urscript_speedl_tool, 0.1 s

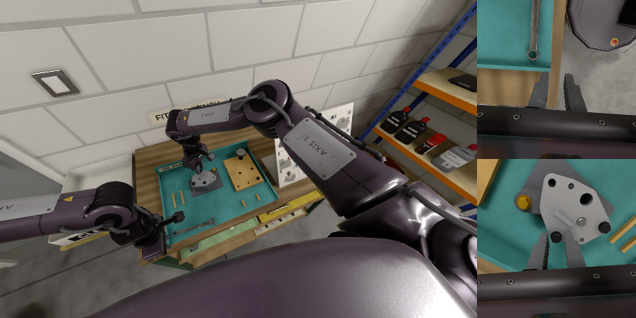R -171 593 397, 0 100 0, -42 0 -91, 20. L -238 586 100, 0 100 0, 37 0 -93, 20. Base. Camera 1483, 0 79 61, 100 0 0

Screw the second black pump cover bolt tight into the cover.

speedl(in_tool([-0.008, -0.003, -0.004, 0.02, -0.01, -2.03]), a=5) # right
rq_move(208) # right
speedl(in_tool([0.000, 0.000, 0.000, 0.00, 0.00, 0.00]), a=5) # left
rq_move(209) # left
set_base([0.000, 0.000, 0.00])
